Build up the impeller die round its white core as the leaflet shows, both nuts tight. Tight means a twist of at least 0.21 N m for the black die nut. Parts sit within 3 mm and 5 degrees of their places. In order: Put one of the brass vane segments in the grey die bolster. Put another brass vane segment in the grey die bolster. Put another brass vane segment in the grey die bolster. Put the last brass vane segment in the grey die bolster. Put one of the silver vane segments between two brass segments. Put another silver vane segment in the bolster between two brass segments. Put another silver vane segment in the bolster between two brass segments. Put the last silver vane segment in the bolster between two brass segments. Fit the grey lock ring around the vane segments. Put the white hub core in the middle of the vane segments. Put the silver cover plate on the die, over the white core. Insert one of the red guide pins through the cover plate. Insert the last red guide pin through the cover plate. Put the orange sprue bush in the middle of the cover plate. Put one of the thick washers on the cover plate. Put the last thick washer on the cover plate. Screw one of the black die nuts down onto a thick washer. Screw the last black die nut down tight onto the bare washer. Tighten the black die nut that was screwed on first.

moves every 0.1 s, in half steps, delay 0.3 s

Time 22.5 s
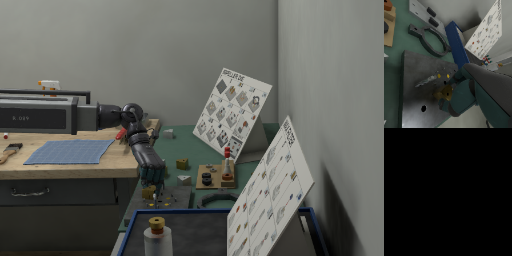C517 R465665628484597484567498425015t515523622i516574623m507533570r492529564l482531556e428613651

Rm499502512l500501509
R501490501m499502510r500502506l500501505
R501474501m500501505r500501503l500502504
R503460509500498500500m500501503r500501503l500501502
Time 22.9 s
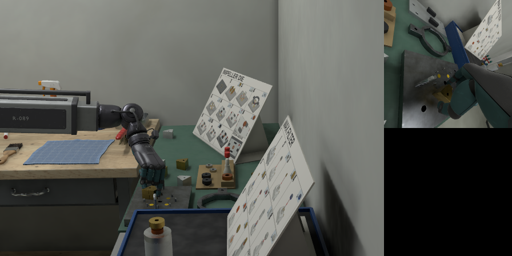C517 R465665628484597484567498425025t515517622i516579623m507534580r492530573l482531565e428613651

R503456523501492499500m500501502l500501504
R502452545503486497500l500500503
R503452569506480497500l500500501
R505458585509476494500l500500501
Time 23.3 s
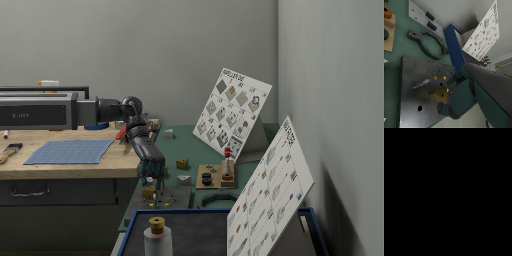C517 R465657631486598484568498427026t515516622i516579623m506536586r492531577l482532568e427606653

R504466593510472493500
R504482599510470493500
R506500600511470494500
R506520598511472497500
